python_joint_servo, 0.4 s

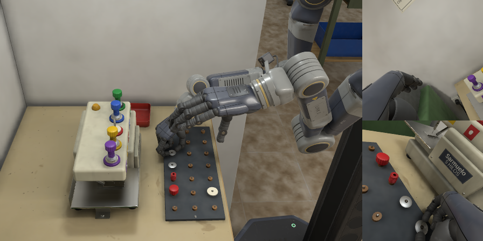R joints 20 5 -22 80 25 -53 -30, 474 -129 774, -4 9 -99, 91 42 0, 10, tips 18 29 107, 18 63 108, 6 43 69, -10 40 61, -21 40 56. L joints -55 29 60 136 -9 -84 -22, 467 191 1138, 47 0 -88, -88 -1 -47, 96, tips 15 12 123, 21 -106 124, 4 -106 125, -13 -107 122, -28 -104 102. Torso joints 667. Base. Camera 610 819 1661, -13 -78 -62, -99 14 4
right.servo_j([0.347, 0.087, -0.385, 1.396, 0.431, -0.934, -0.520])
right.gripper.move(0.010)
right.move_thumb(0.018, 0.029, 0.107)
right.move_index(0.018, 0.063, 0.108)
right.move_middle(0.006, 0.043, 0.069)
right.move_ring(-0.010, 0.040, 0.061)
right.move_little(-0.021, 0.040, 0.056)
left.servo_j([-0.963, 0.501, 1.045, 2.372, -0.163, -1.475, -0.383])
left.gripper.move(0.096)
left.move_thumb(0.015, 0.012, 0.123)
left.move_index(0.021, -0.106, 0.124)
left.move_middle(0.004, -0.106, 0.125)
left.move_ring(-0.013, -0.107, 0.122)
left.move_little(-0.028, -0.104, 0.102)
torso.move(0.667)
base.move(0.000, 0.000, 0.000)

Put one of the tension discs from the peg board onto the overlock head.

right.servo_j([0.347, 0.086, -0.384, 1.421, 0.423, -0.957, -0.508])
right.gripper.move(0.000)
right.move_thumb(0.018, 0.035, 0.104)
right.move_index(0.019, 0.056, 0.105)
right.move_middle(0.006, 0.044, 0.065)
right.move_ring(-0.010, 0.040, 0.058)
right.move_little(-0.021, 0.041, 0.053)
